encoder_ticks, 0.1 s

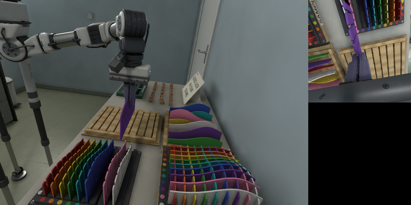R joints -16 103 85 76 78 98 29, 785 -232 164, -1 0 -100, -100 1 1, 2. Torso joints 566. Base. Camera 885 -706 397, -4 90 -43, 99 9 10
1865,3224,3013,2912,2935,3167,2381,2,566,0,0,2048

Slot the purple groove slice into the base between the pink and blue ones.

1968,3238,3021,2841,2931,3175,2349,0,566,0,0,2048
